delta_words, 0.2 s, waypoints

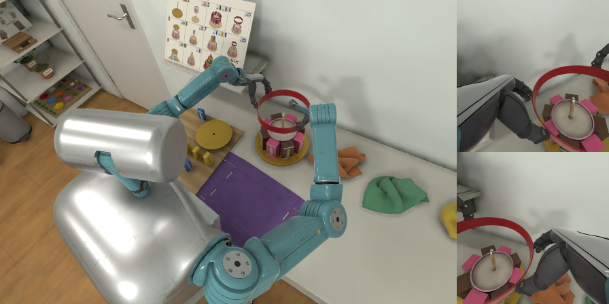R 197 751 624, -32 91 26, 70 4 72, 76, tips 11 1 124, 20 93 125, 4 92 125. L 47 751 751, 31 91 -29, -59 -5 -80, 75, tips 12 -2 124, 20 -93 125, 4 -92 125. Base. Camera 990, -10 83 56, 99 12 0

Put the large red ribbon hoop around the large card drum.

R down 80 away 10 tipaway 1 cw 1 tipright 1 close 3t504501500i501498500m500499500 L down 80 tipaway 1 cw 1 tipright 1 close 3t504498501i501502501m500500500 B500500499
